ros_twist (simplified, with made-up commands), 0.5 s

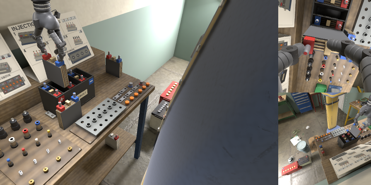R 792 -277 1153, 1 -1 -100, -100 -3 -1, 63, tips 0 -48 176, 15 12 172, -15 62 178. Base. Camera 133 282 1565, 29 -74 -61, -90 -43 9

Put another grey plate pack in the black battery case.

twist: {linear: {x: 0.000, y: -0.003, z: -0.018}, angular: {x: 0.00, y: 0.00, z: 0.00}}
gripper: {position: 0.049}
thumb: {thumb_x: 0.000, thumb_y: 0.000, thumb_z: 0.000}
index: {index_x: 0.000, index_y: 0.000, index_z: 0.000}
middle: {middle_x: 0.000, middle_y: 0.000, middle_z: 0.000}
cmd_vel: {linear: {x: 0.000, y: 0.000}, angular: {z: 0.000}}
